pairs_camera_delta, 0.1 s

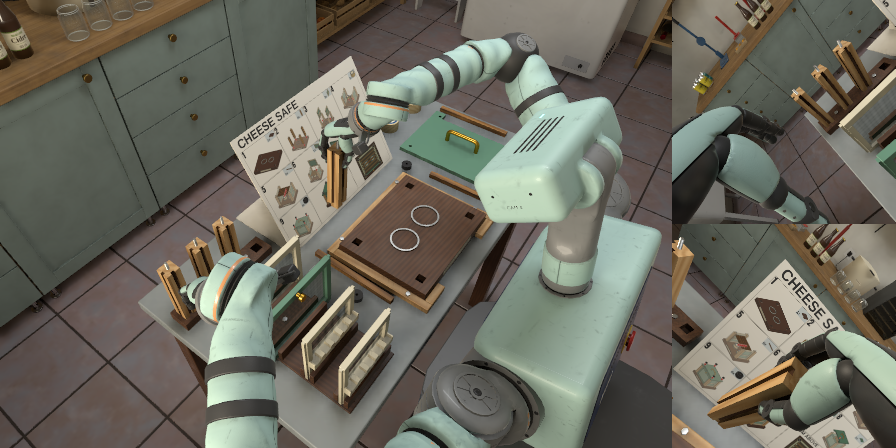R 2 -130 995, 0 65 76, -80 -46 39, 23, tips 13 21 104, 20 57 105, 5 57 105. L -173 138 723, 1 65 76, 79 46 -40, 81, tips 13 10 103, 18 -89 104, 3 -90 105. Base. Camera 917, 0 -65 -76

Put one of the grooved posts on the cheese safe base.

R: position x=+52 y=-11 z=+29 rotation rx=-0.3 ry=+0.7 rz=-0.5 grip=-14 thumb thumb_x=+1 thumb_y=+14 thumb_z=-4 index index_x=-1 index_y=-8 index_z=-2 middle middle_x=+0 middle_y=-8 middle_z=-3 | L: position x=+0 y=+0 z=+0 rotation rx=-0.1 ry=-0.1 rz=+0.0
